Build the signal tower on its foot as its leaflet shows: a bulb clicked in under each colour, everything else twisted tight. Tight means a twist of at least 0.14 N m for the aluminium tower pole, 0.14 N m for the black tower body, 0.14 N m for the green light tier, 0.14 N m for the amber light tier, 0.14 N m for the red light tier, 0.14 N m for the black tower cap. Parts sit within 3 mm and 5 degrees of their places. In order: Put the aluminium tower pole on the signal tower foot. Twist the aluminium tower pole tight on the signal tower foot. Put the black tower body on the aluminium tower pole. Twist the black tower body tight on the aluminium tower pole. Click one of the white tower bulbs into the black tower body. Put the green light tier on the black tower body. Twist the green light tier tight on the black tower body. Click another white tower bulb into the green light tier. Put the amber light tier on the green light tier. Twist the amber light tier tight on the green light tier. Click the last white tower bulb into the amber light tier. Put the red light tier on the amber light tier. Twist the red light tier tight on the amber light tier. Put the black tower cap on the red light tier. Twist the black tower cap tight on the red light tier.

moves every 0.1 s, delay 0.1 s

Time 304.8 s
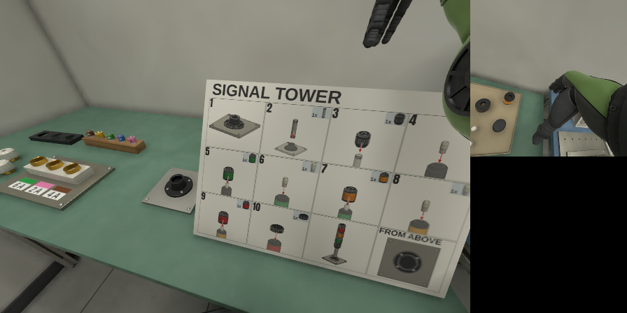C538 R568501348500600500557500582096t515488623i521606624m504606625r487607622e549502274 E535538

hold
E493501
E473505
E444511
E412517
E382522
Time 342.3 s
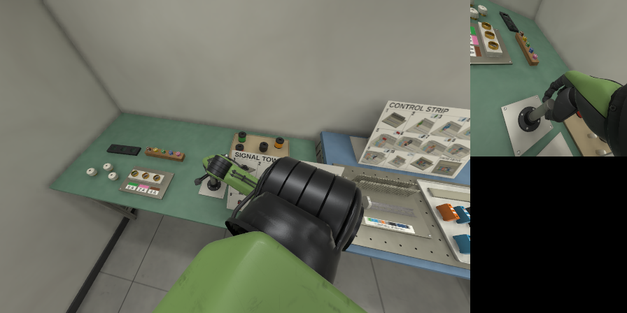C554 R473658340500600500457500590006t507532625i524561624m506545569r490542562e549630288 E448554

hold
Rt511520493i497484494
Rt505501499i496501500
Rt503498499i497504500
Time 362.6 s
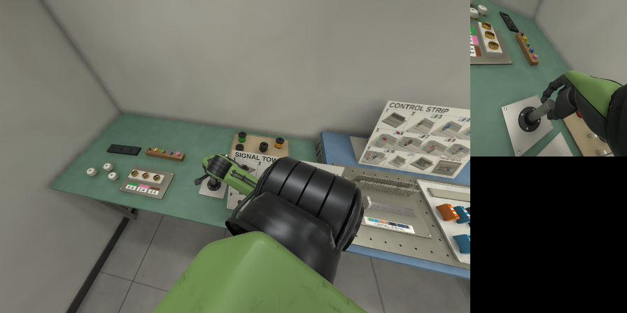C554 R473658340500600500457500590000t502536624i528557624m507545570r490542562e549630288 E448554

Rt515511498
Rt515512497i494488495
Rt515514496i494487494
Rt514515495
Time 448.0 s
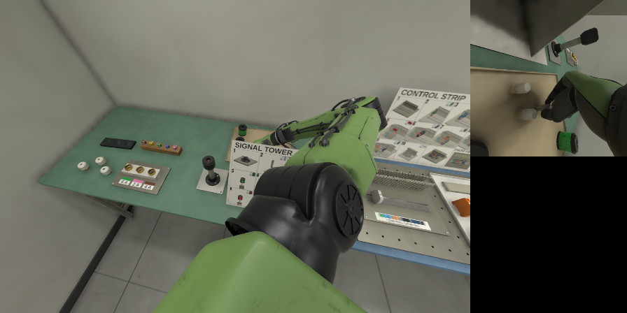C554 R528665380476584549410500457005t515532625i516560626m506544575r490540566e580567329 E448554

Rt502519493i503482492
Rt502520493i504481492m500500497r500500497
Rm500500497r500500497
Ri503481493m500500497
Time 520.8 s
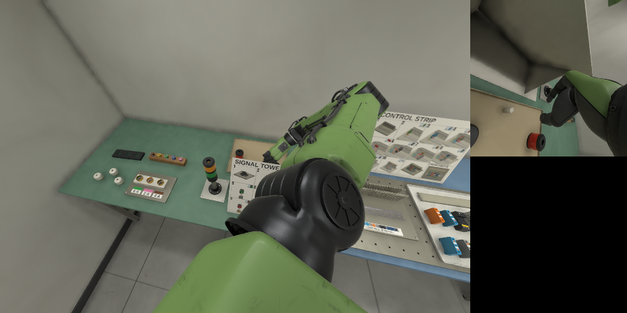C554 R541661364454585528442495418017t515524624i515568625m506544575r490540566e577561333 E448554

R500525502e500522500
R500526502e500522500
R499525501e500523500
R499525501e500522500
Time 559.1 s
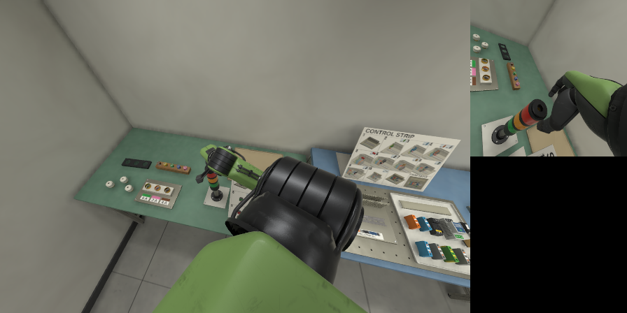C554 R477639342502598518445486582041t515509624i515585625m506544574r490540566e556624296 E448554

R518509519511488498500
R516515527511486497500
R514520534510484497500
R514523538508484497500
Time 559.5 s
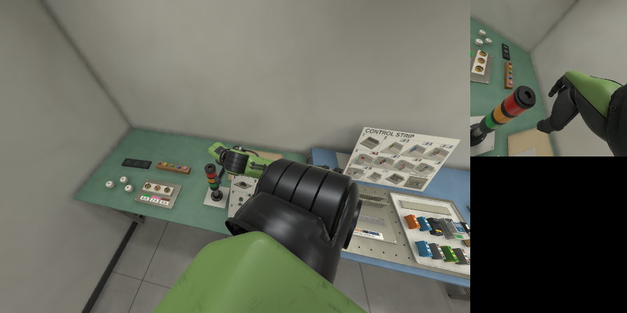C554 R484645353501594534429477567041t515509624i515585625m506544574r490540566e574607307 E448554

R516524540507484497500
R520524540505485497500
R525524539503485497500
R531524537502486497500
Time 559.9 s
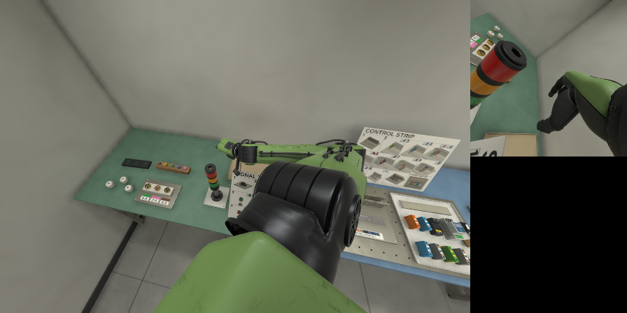C554 R493655370497591540415476548041t515509624i515585625m506544574r490540566e580590318 E448554

R537522533499487496500
R542519527496488497500
R547516523493489497500
R551513518490491497500
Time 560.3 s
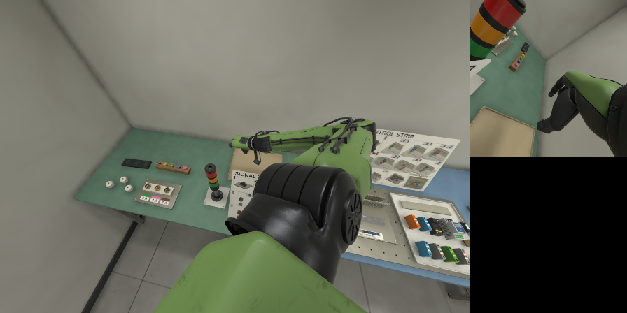C554 R510663382494593535407482533041t515509624i515585625m506544574r490540566e581576325 E448554

R553508513488492497500
R554504507486492497500
R554500502486493497500
R555498497486495497500
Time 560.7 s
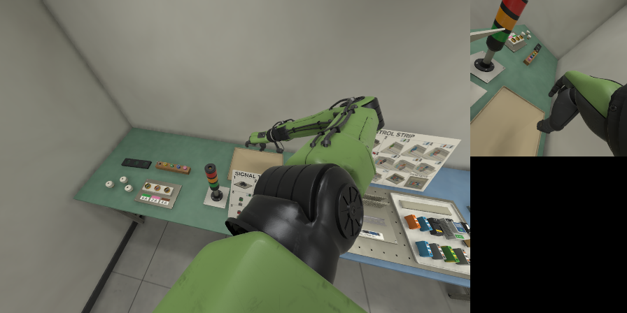C554 R533666385495598517403491524041t515509624i515585625m506544574r490540566e579566331 E448554

R554497492486496497500
R553497486487497497500
R546497485489498497500
R534498487492499498500
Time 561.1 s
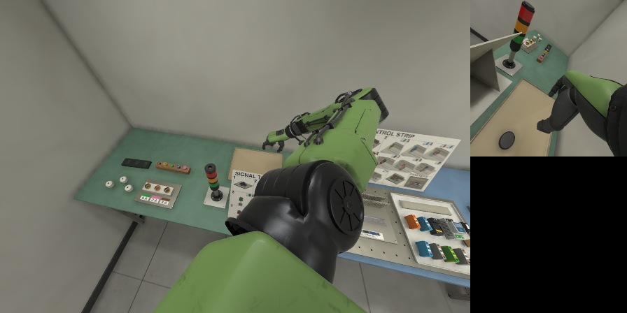C554 R554665380498600499402498521041t515509624i515585625m506544574r490540566e579563331 E448554

R521499490495499499500
R511500494
R505500497499500499500
R502500499499500499500
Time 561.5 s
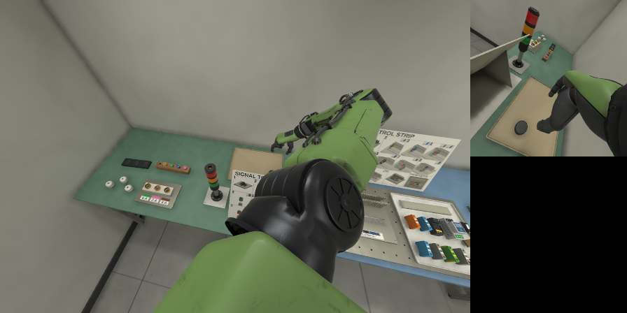C554 R561664377499600494402500520041t515509624i515585625m506544574r490540566e580563330 E448554

hold
hold
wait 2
R500501499
R500504499e500505500
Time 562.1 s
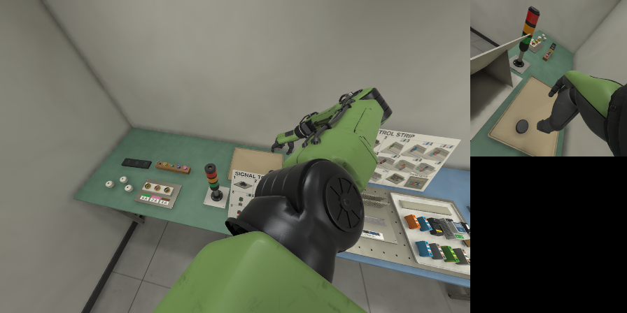C554 R561664377500600494402501520041t515509624i515585625m506544574r490540566e580563331 E448554

R500510500e500511500
R500517501e500517500
R500522501e500522500
R500526501e501524499
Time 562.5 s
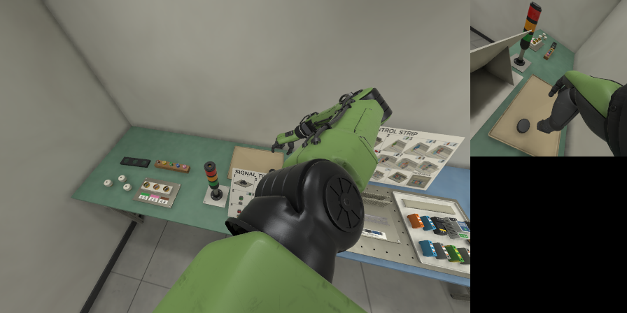C554 R561664377500600494402501520041t515509624i515585625m506544574r490540566e580563331 E448554

R499530500e502525498
R499528500e501524499
R500526501e501524499
R500524502e500523500
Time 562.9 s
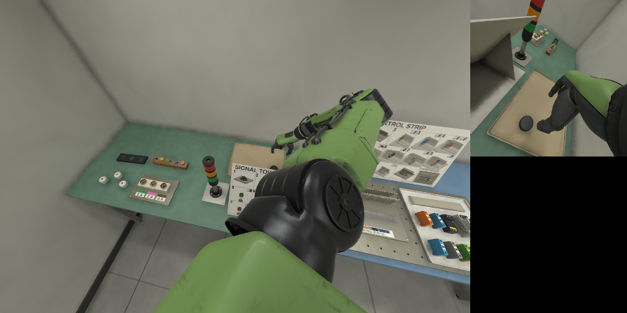C554 R561665377500600495402501521041t515509624i515585625m506544574r490540566e580563330 E448554

R500526501e501524499
R500525501e500523500
R500524501e500523500
R500525501e500523500
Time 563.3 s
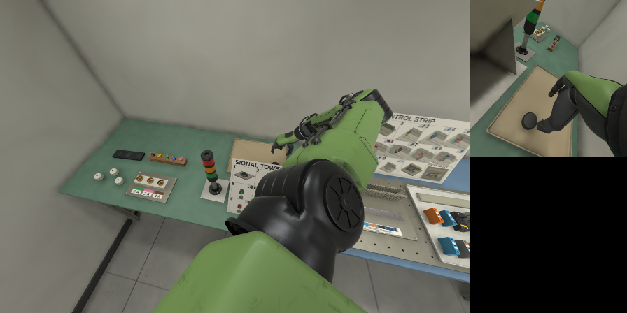C554 R561665377500600495402501521041t515509624i515585625m506544574r490540566e580563330 E448554

R500526501e501524499
R500525501e500523499
R500524502e500523500
R500525502e500523500
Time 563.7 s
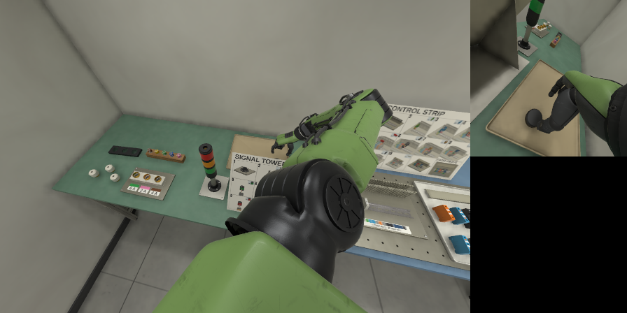C554 R561665377500600495402501521041t515509624i515585625m506544574r490540566e580563330 E448554

R500524501e500523500
R500521501e500523500
R500516501e499520501
R500510501e499512501
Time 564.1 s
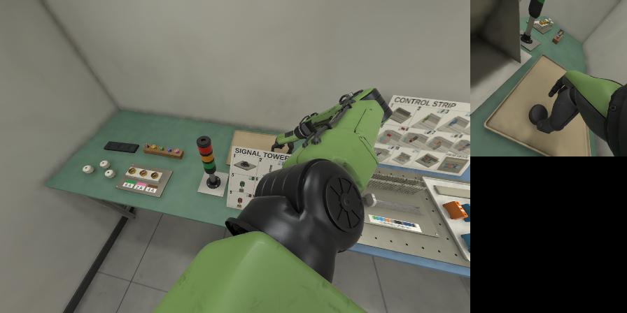C554 R561665377500600494402501521041t515509624i515585625m506544574r490540566e580562330 E448554

R500503500
hold
hold
hold
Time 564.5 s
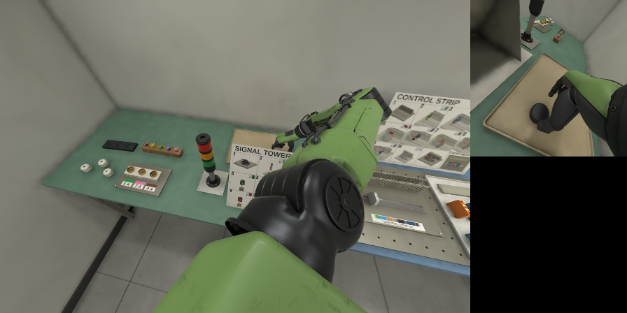C554 R561664377500600494402501520041t515509624i515585625m506544574r490540566e580563331 E448554

hold
R500505499501504500500
R500510499502507500500
R499514498502510499500
R499515498502512499500
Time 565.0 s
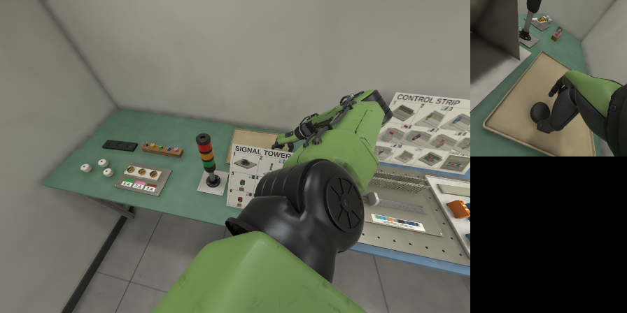C554 R561667377499600495404501527041t515509624i515585625m506544574r490540566e581565329 E448554

R500515499503512499500
R500514500503511500500t500501500i500499500
R500510500503507500500t500506500i500494500m500500499
R500506500502504500500t500502500i500497500m499500500
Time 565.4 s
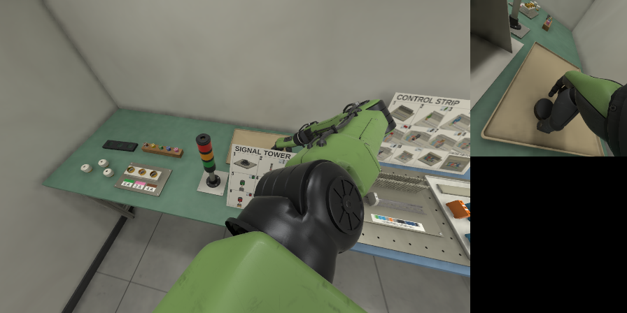C554 R561673377500600499409500542040t515509624i515585625m506544574r490540566e584569325 E448554

Rt500506500i500495500m500500499
Rt500499500i500501500m500500501
hold
R500500499t500503500i500495500
Ri500495500
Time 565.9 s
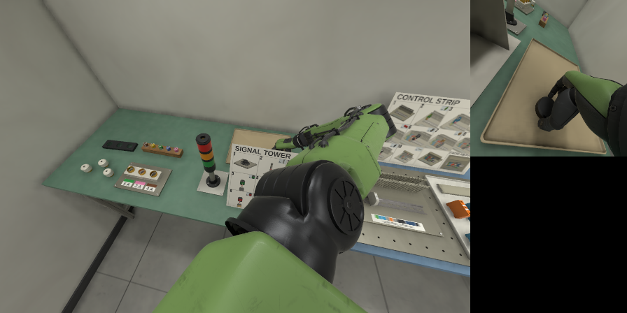C554 R561674377500600500410500544036t515512624i515581625m506544574r490540566e584569324 E448554

Ri500495500
Rt501500500i500500501
Rt501505500i501495500m500500499
Rt501511499i501489499m500500497r500500497
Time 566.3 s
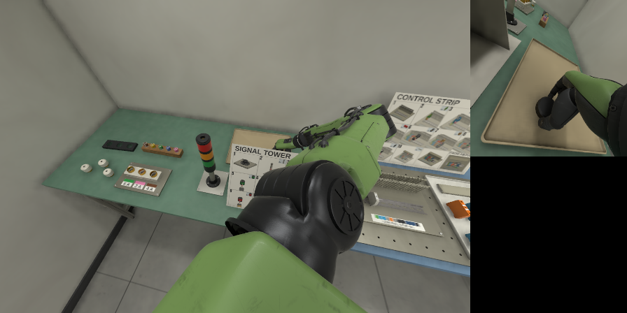C554 R561674377500600500410500544031t515515624i515578626m506544575r490540566e584570324 E448554

Rt500515498i501485497
Rm500500497r500500497
Rt500516497i501484497m500500497r500500497
Rt501516497m500500497r500500497
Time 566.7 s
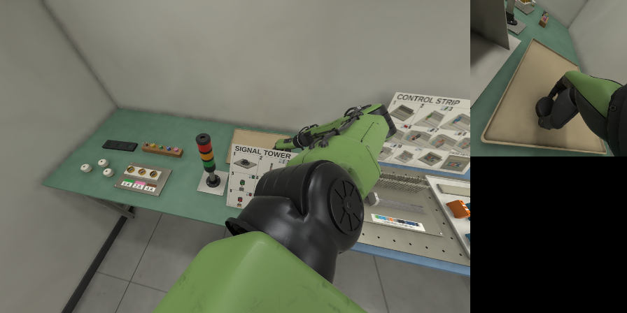C554 R561674377500600500410500544028t515516625i515576625m506544571r490540563e584570324 E448554

Rm500500497
Rm500500497r500501497
hold
R499498500m500500497r500501497
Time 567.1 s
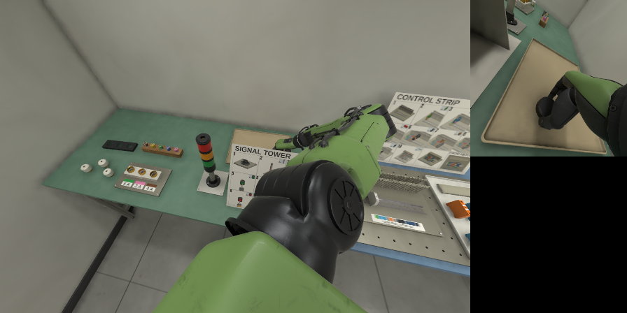C554 R561674377500600500410500544028t515517624i514576625m506544567r490541559e584570324 E448554

R499494500e500494500
R500489500m500500497r500501498e500489500
R500483499e500483500
R500477499e500478501
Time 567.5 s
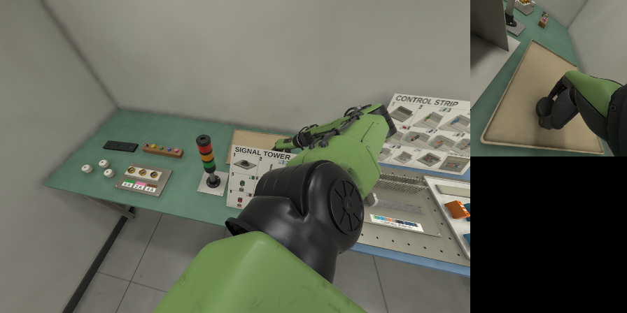C554 R561674377500600500410500544028t515517624i514576625m506544564r490542556e584568324 E448554

R500472499m500501499r500501499e499475502
R500470499e498474503
R500473499e499475502
R500474498e500477501
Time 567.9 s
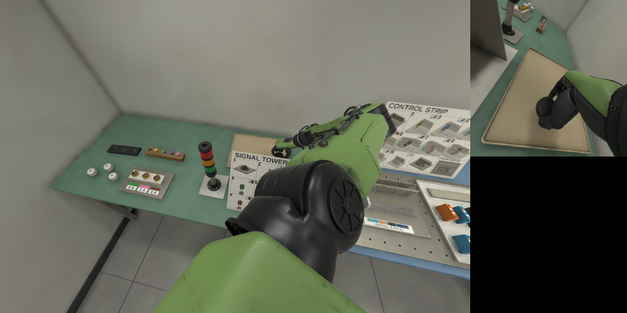C554 R561673377500600499410500543029t515517624i514576625m506545563r490543555e584568325 E448554

R499475498e500477500
R499474498e499476501
R499474498e500477500
R500475499e500477500
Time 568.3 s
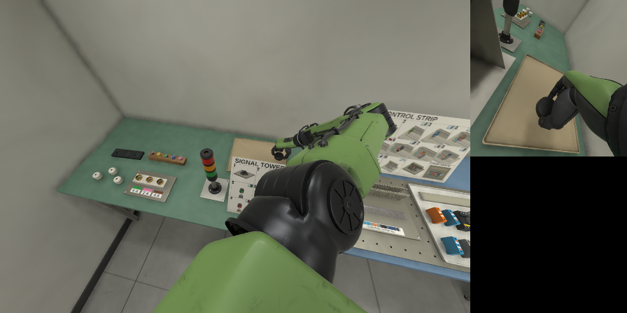C554 R561673377500600499410500543029t515517624i514576625m506545563r490543555e584568325 E448554

R500474499e500477500
R500474498t500515497e500477501
R500474498e500477500
R500474498e500477500
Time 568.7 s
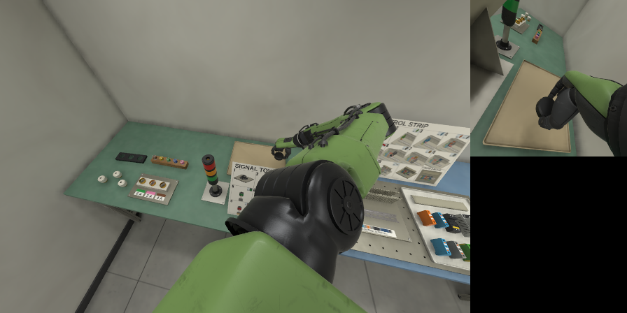C554 R561673377499600499410500543029t515516624i514576625m506545563r490543555e584568325 E448554

R500475498e500477500
R500476498e500477500
R499478498e501478499
R499482499e501481498
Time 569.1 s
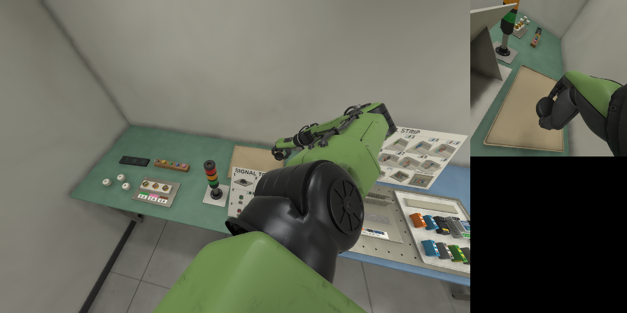C554 R561673377500600499410500543029t514516624i514576625m506545563r490543555e584568325 E448554

R500488499e501488498
hold
hold
R497501501
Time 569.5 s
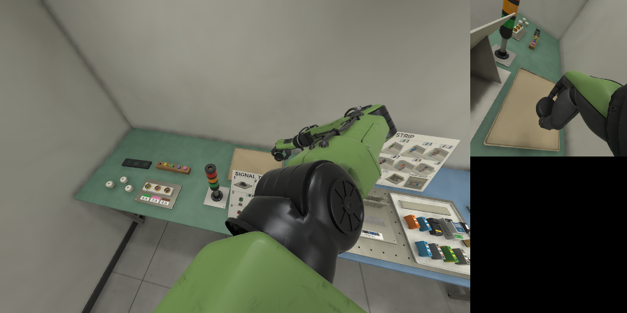C554 R561674377500600500410500544029t514516624i514576625m506545563r490543555e584570324 E448554

R485502502500503500500
R470503501500506499500
R455503500501508499500
R446501498502510499500
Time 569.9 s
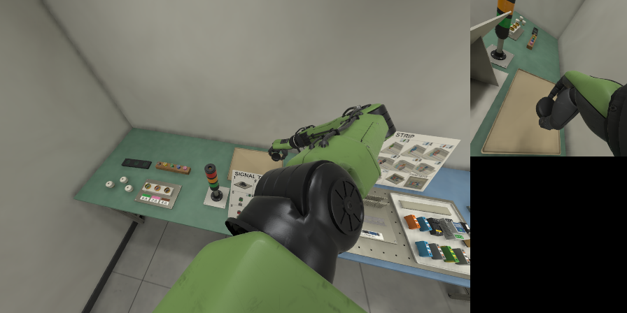C554 R553675377501600500413501549029t514516624i514576625m506545563r490543555e583569326 E448554

R443497495503512499500
R444493492504513500500
R447488489505512500500
R450483486506512501500
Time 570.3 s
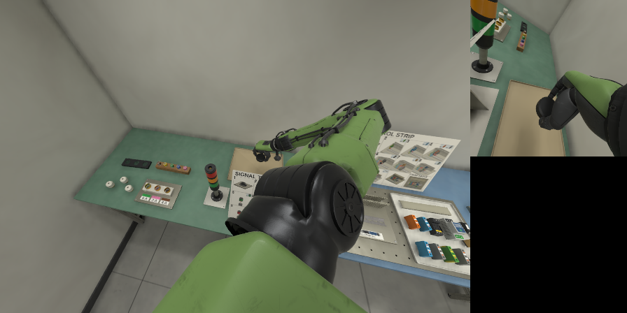C554 R530673375502600505422498563029t514516624i514576625m506545563r490543555e582568327 E448554

R453478484507512501500
R458474482507513501500
R461470480507513502500
R463467478507512503500
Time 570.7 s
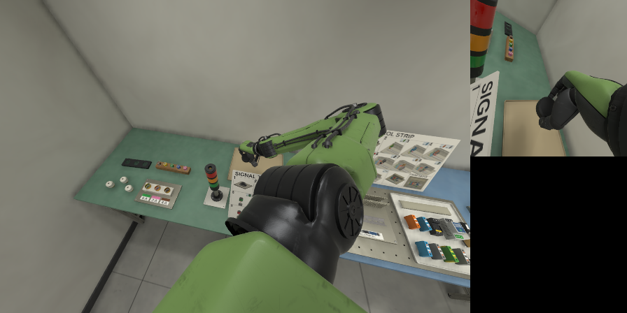C554 R511663368502599514435491575029t514516624i514576625m506545563r490543555e582573326 E448554

R466464476507511503500
R467463474506512503500
R468463473504512504500
R467463473502511503500
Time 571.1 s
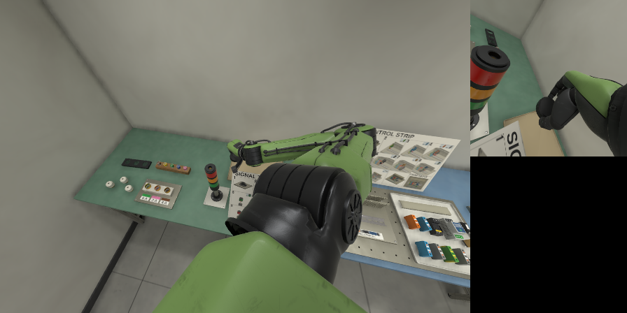C554 R497649358501597522450481584029t514516624i514576625m506545563r490543555e580592316 E448554

R466466474498510502500
R465473475494508502500
R464485476489506502500
R466496478486505502500
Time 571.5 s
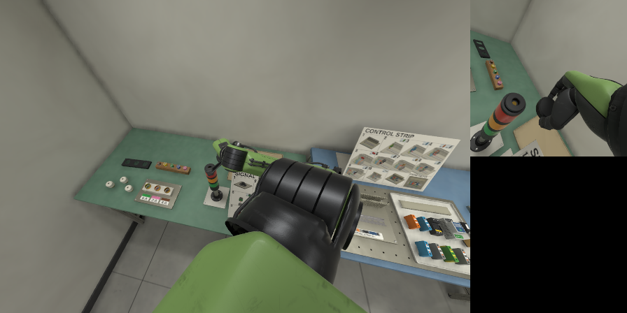C554 R483636347499598518462483591029t514516624i514576625m506545563r490543555e557621302 E448554

R475504484487504501500
R486508491491503499500
R495508496494502499500
R499506499497502500500
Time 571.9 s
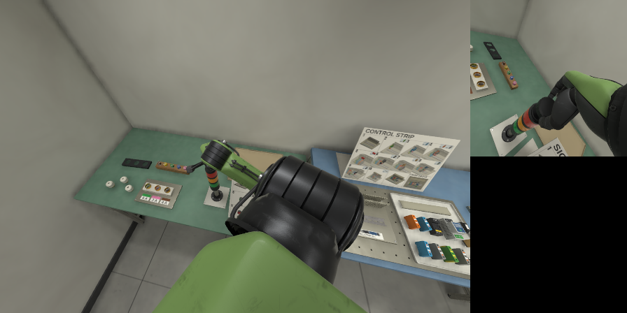C554 R474637341500600502467498594029t514516624i514576625m506545563r490543555e542629297 E448554

R500503500499501500500
hold
R500500500
hold
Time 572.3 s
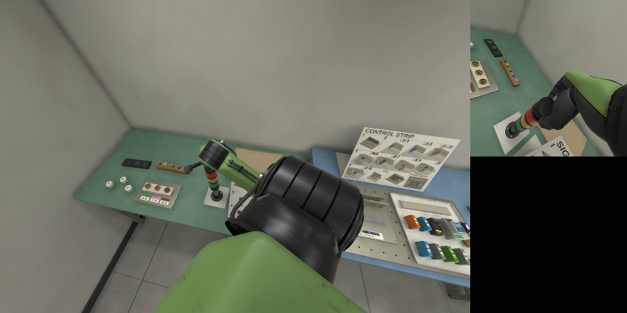C554 R473639341500600500468500595029t514516624i514576625m506545563r490543555e541629297 E448554

hold
hold
R499502499500499500500
R498504499500498500500
R498505499
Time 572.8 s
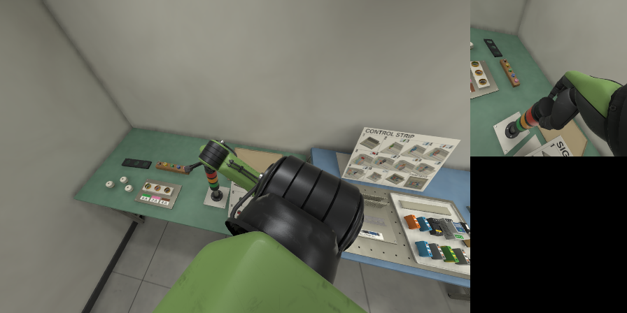C554 R473639341500600500467500594029t514516624i514576625m506545563r490543555e541629296 E448554

R499505499500499500500
R499504500500499500500
R500504500
R500503500500499500500
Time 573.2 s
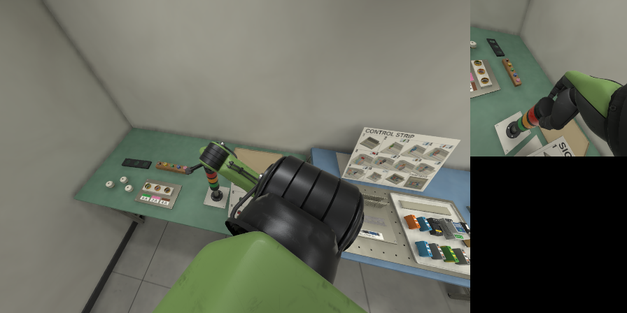C554 R473641341500600500466500594029t514516624i514576625m506545563r490543555e542630295 E448554

R500503500
hold
hold
R500501500t501511498i501489498m500500501
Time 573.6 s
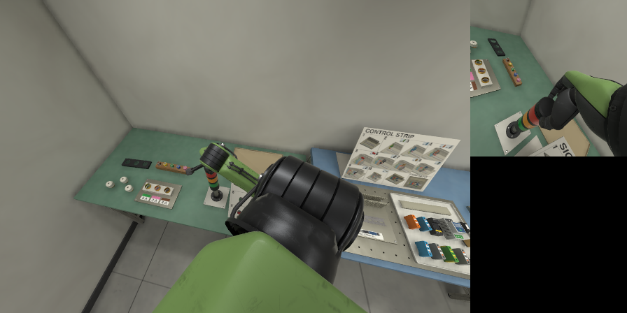C554 R473642341500600500465500594029t514516624i514576625m506545563r490543555e542630295 E448554

Rt500500499i501500500m500500502r500499502
Rt500495500i501505500m500500503
Rt495496500i506504500r500499503
Rt486500501i513500500m500500502
Rt479506500i519494500m500500502r500500502
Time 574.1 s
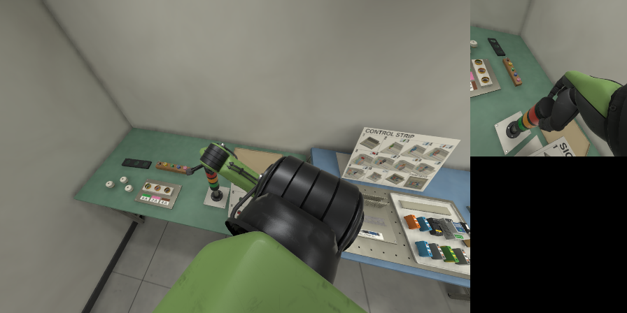C554 R473642341500600500465500594035t512512624i518579625m506545566r490542558e543629294 E448554

Rt481510499i518491500
Rt490511499i509490500m500500502r500500502
Rt501513501i500488499
Rt508514501i493486498
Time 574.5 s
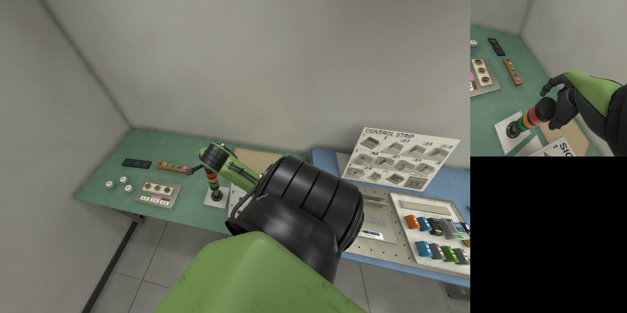C554 R473642341500600500465500594020t491522623i537570625m506545568r490542560e543629294 E448554

Rt512510502i493489498
Ri493491498m500500501
Rt512508501i492492498
Rt512508499i491492497
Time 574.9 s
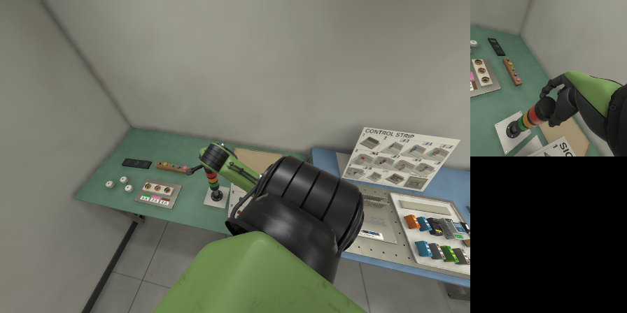C554 R473642341500600500465500594018t495523625i534567626m506545569r490542560e543630295 E448554

Rt514509499i490493497r500500501
Rt515509498i490492497
Rt515511498i490491497
Rt514512497i491490497
